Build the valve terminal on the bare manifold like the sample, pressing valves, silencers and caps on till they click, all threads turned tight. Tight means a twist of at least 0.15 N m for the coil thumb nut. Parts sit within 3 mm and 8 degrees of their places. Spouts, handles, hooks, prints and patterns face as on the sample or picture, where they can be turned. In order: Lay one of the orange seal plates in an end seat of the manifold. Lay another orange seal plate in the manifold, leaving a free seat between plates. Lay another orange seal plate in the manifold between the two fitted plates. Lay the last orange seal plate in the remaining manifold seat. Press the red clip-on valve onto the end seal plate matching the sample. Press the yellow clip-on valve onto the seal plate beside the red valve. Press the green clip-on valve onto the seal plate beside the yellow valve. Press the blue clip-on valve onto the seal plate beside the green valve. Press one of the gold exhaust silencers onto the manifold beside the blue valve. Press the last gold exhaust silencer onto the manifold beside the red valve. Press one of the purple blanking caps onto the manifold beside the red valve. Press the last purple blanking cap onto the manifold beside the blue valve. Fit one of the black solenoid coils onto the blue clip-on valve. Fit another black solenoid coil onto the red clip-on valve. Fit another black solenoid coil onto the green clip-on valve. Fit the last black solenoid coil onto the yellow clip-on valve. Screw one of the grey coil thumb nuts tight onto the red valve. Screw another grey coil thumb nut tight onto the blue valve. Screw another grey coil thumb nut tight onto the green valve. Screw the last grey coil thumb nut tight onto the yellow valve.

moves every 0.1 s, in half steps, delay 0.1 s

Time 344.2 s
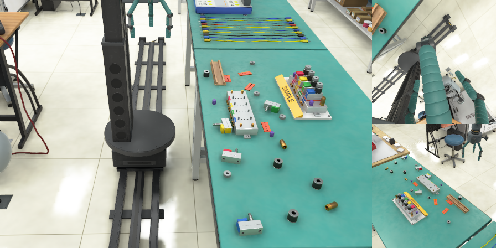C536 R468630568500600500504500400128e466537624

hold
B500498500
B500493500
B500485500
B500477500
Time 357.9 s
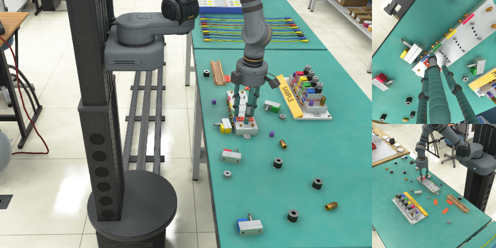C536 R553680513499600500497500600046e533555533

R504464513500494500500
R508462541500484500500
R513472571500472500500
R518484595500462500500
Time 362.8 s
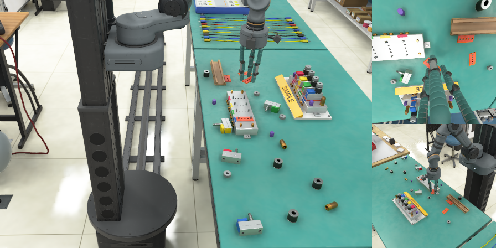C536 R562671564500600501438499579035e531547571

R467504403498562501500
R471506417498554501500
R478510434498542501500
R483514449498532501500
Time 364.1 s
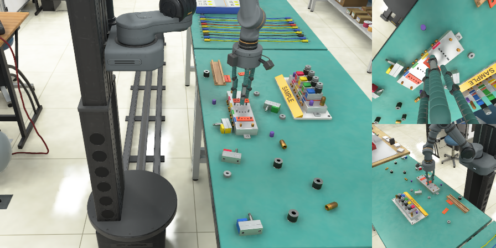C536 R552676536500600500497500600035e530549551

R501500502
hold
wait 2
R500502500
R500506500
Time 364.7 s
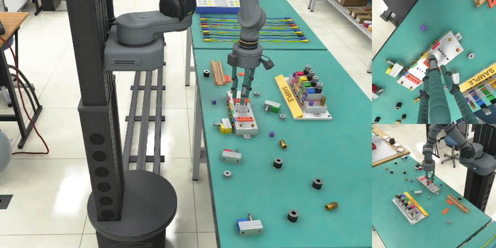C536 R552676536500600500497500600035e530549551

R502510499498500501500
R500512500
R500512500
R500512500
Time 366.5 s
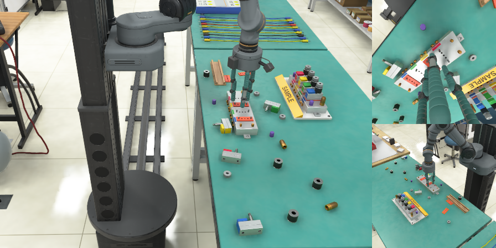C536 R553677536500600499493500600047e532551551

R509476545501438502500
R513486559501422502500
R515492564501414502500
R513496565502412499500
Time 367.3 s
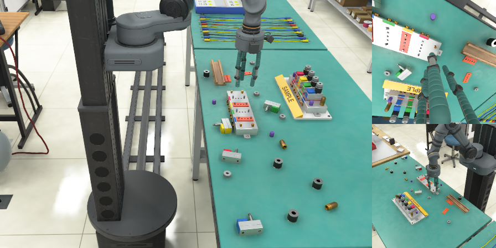C536 R558672561499600499406500533050e531546567

R513502565502412499500
R513504565502412501500
R515504564502412501500
R515506564502412499500
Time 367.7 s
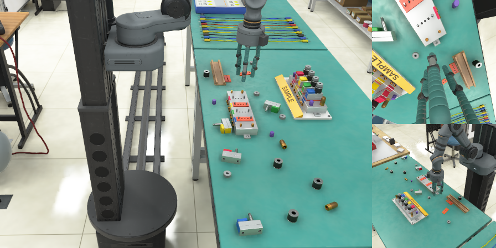C536 R561673575499600499405499467050e533547576

R513506565502412499500
R513506565502412499500
R515508564502412499500
R515510562502414499500
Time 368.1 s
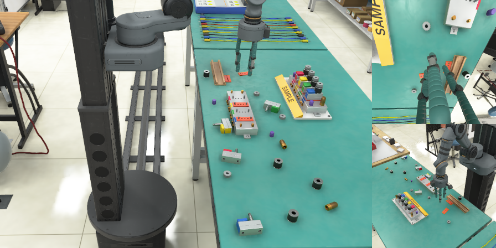C536 R564674589499600499446499416050e535549584

R514510561502416499500
R512512555500424500500
R511516549500434500500
R508524539502446499500
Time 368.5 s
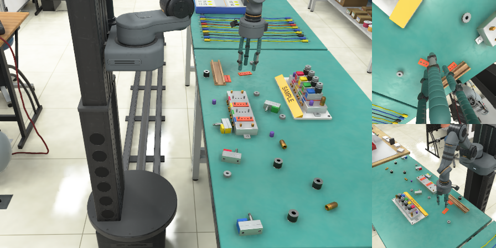C536 R567677601500600499503499400050e538552592

R506530527502460499500
R504530513502478499500
R502524506
R501514502
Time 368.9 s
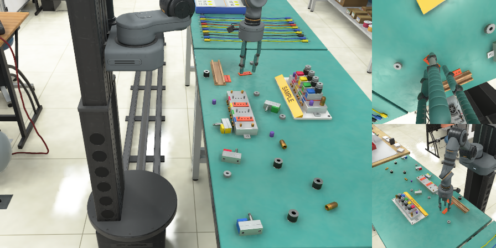C536 R568683606500600499528499404050e541557597

hold
R500500500500500500500
hold
hold
R501506498
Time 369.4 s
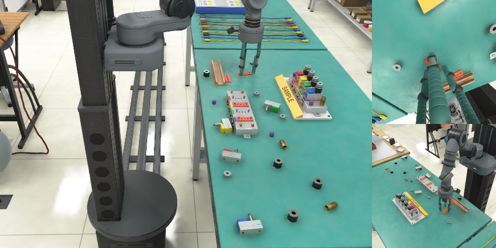C536 R568684607500600500528500404050e542558597

R501512498
R502514499501502502500
R500512500
R500508500500500500500
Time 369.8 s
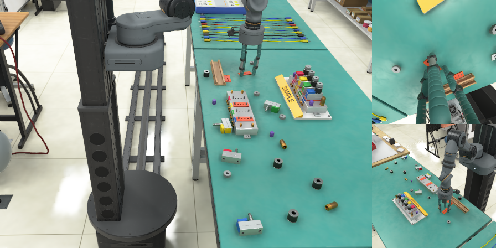C536 R568686606499600500527500404050e544559598

hold
hold
R500500500500500500481
hold
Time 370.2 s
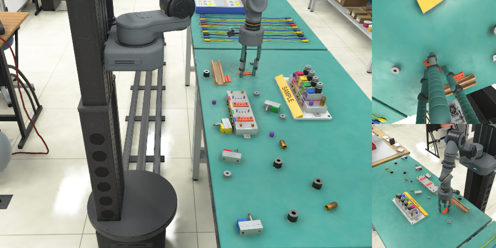C536 R568687606499600500527500404050e544560598

hold
hold
hold
hold
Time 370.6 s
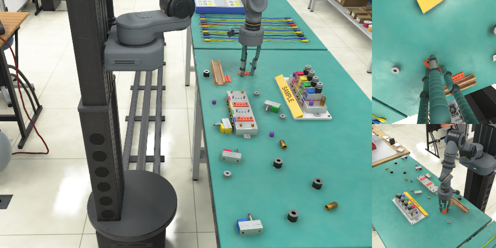C536 R568687606499600500527500404036e544560598

hold
hold
R498482494
R496464487500502500500
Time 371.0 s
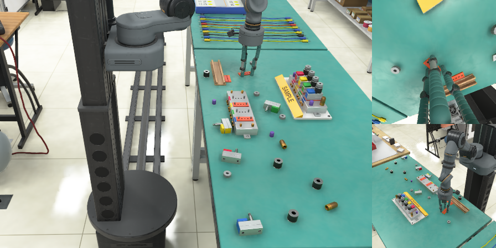C536 R568687606499600500527500404035e544560598

R491456457500504500500
R486460427500506500500
R483466403501508502500
R481472389499508502500
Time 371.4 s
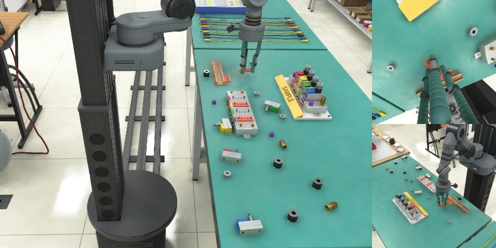C536 R566678595500600500524500403035e540553590

R480478385499510502500
R479482383498510501500
R477484384498510501500
R477484384498510501500
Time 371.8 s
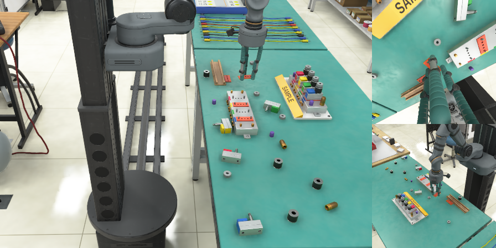C536 R562673570500600500517500401035e536547572

R479486383498510501500
R479488383499508502500
R480490385499508502500
R482492391500510500500
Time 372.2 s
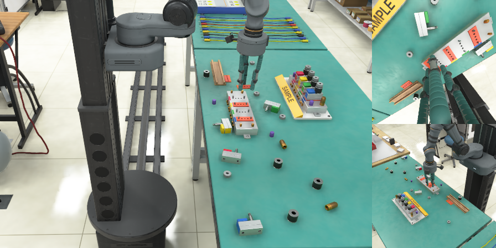C536 R557670545499600500510500401035e531544554

R481498403499510498500
R483504417498506501500
R490516438498504501500
R494526458498504501500
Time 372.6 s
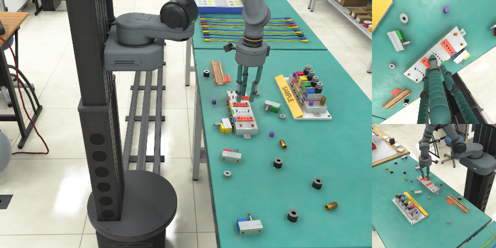C536 R553670525499600501505501400035e528544539

R496528478
R498524492
hold
R500504500
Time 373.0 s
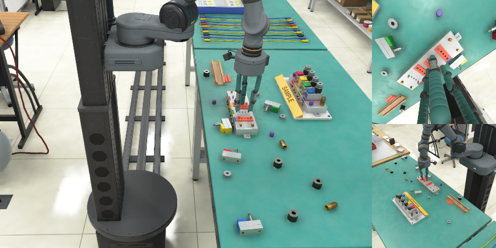C536 R552676521499600500503500400035e532547533

hold
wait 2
R502502501
R504504501
R502506501
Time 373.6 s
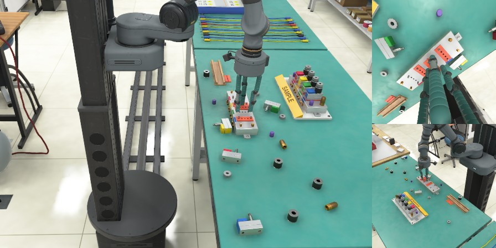C536 R553676521499600500503500400035e532548533

R500510500
R500512500
R500512500
R500510500
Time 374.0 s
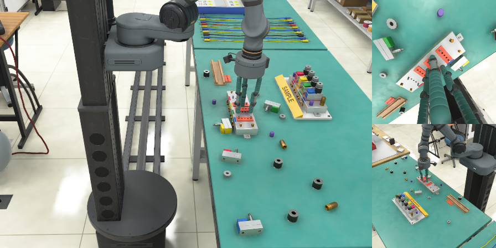C536 R553678521499600500503500400035e534549532

R500512500
hold
hold
hold
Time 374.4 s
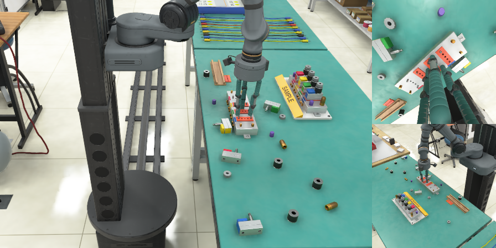C536 R553680521499600500503500400035e536551531

hold
R500500500500500500510
R500500500500500500507
hold
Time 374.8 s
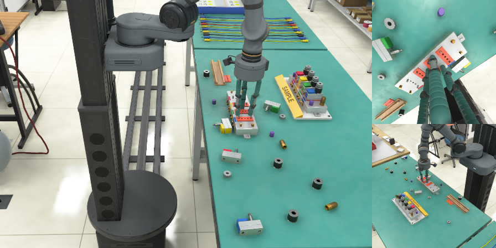C536 R553680521499600500503500400038e536551531

hold
hold
hold
R500490500
R500482500
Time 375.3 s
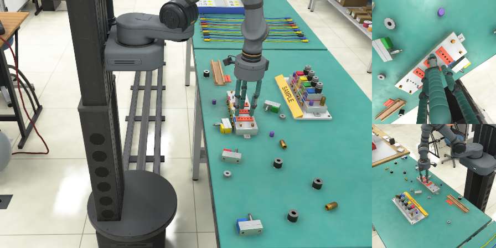C536 R553680521499600500503500400043e536551531

R500486500
hold
hold
hold
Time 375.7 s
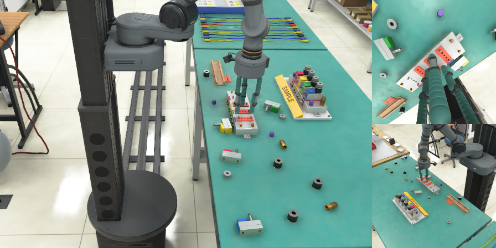C536 R553677521499600500503500400043e534549532

R498480507500498500534
R496462520500490500500
R492464550501470502500
R487476581502450506500
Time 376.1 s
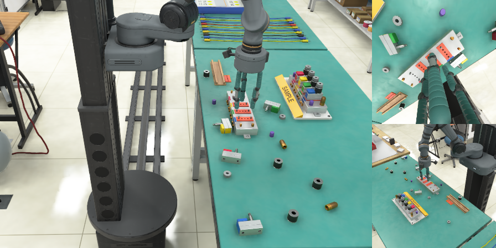C536 R553672524499600500509500400052e531546535

R485490603502438508500
R484498613502434508500
R483504616504432507500
R483506616504430507500
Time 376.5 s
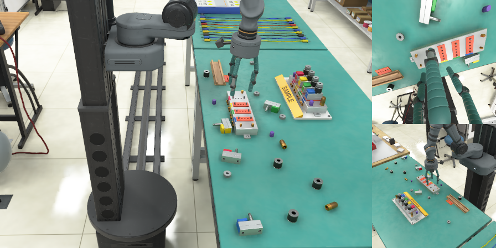C536 R549670546495600499553502415077e529543549

R483510616506430507500
R483512616509432508500
R482512614509434508500
R483514610508434506500
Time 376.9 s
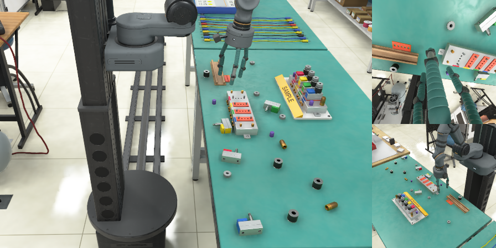C536 R545672571490599499588509454077e531544567

R486518598508442506500
R488522585508450506500
R490530566507462504500
R495536545507474502500
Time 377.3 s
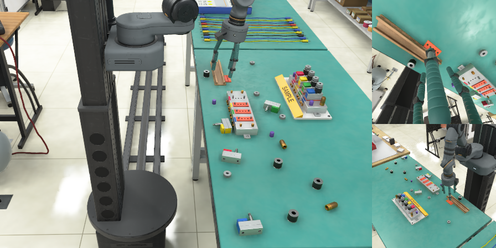C536 R542677591486599498599514494077e534547583

R499532523504486501500
R500526506
R500514500
R502504499
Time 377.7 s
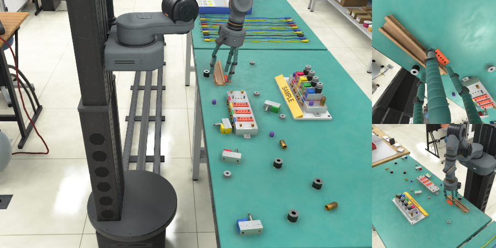C536 R541683596485599499599515504077e538553590

hold
hold
R499506498
R499512498
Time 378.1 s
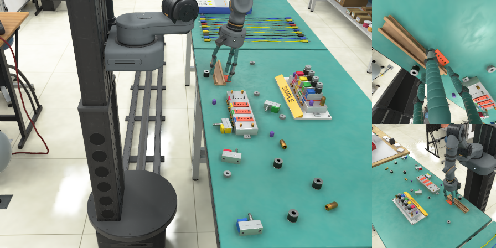C536 R542684596485599499599515503077e539553590

R499514498
R500512500
hold
hold
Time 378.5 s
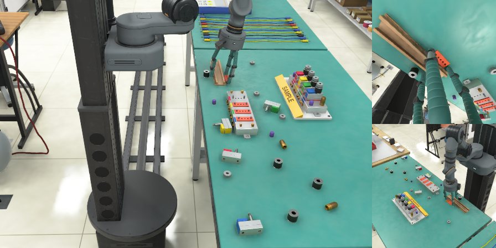C536 R542686595485599499599515503077e541555591

R500500500
hold
R500500500499500498486
hold
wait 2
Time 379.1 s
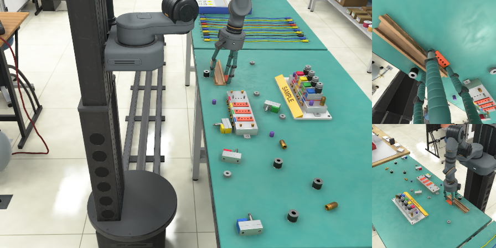C536 R542686595486599499599514503072e541555591

hold
hold
hold
R502488491500510500505
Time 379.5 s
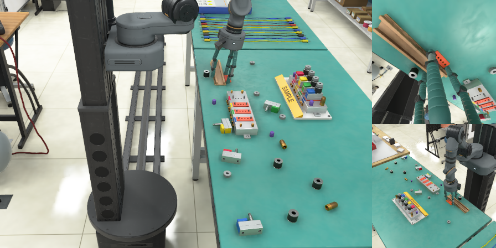C536 R542686595486599499599514503067e541555591

R506474479499524498500
R511466459499542498500
R514468442499558496500
R516468428499570496500
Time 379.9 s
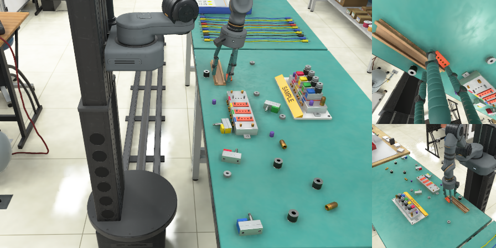C536 R543682591487599501598513486067e538551585

R516468422499578496500
R516470422499582498500
R516472422499580498500
R518474421502580499500
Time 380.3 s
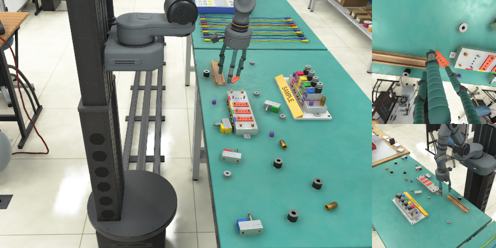C536 R546675575492599507575510435067e534545568

R517478424502576501500
R517484430502568501500
R514492442502558501500
R510508455502546501500
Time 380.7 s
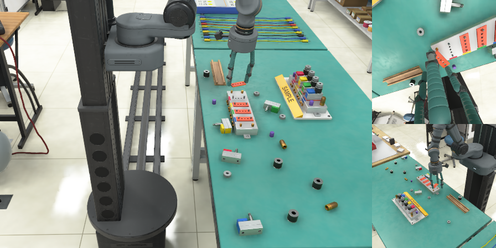C536 R550670559497599512528512405067e528542554

R507522469501532502500
R506528484500518500500
R503524495
R500514500
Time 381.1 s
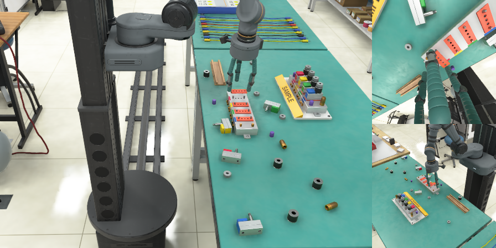C536 R552673552499599514502514401067e532545547

hold
hold
hold
hold
R499502498501500502500
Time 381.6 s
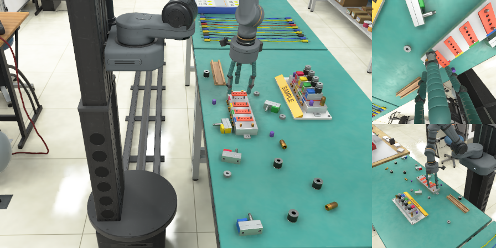C536 R552675552500599514502514401067e534546547

R499506498
R502510499
R502512499
R500512500
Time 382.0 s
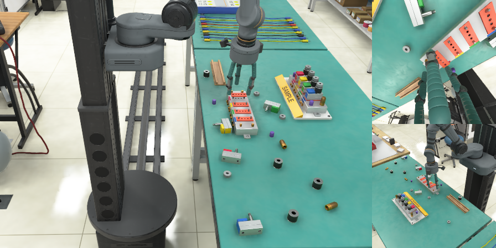C536 R552676551499599514502514401067e535547546

R500510500
R500510500
R500510500
hold
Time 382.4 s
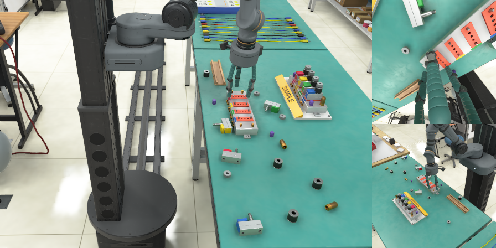C536 R552679551499599514502514401067e537548546

hold
hold
R500500500
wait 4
R500500500498502501510
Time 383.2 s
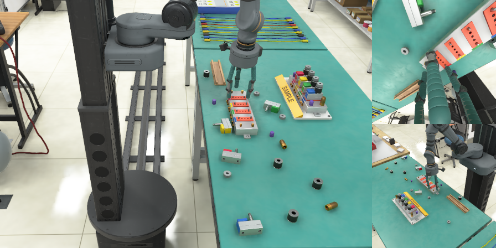C536 R552679551499599514502514401067e538549546

hold
hold
hold
hold
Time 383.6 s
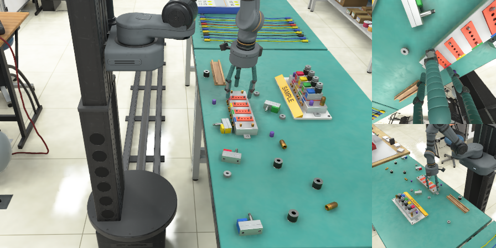C536 R552679551499599513501513401077e538549546

hold
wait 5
R498480494
R497462482
R491462448496504501500
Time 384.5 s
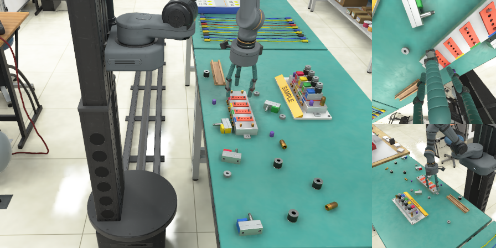C536 R552676551499599513501513401077e536548546

R485472415490508503500
R482484391489510503500
R480494379489512503500
R478498373486512502500
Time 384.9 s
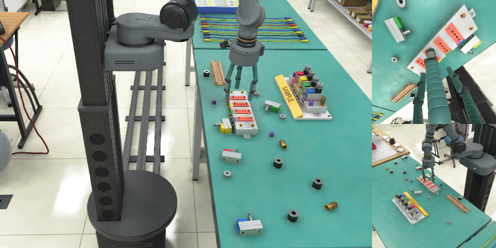C536 R548671532498600507495507400077e528544539

R478502373486510502500
R479504375486510502500
R479506375484512503500
R480508377484512501500
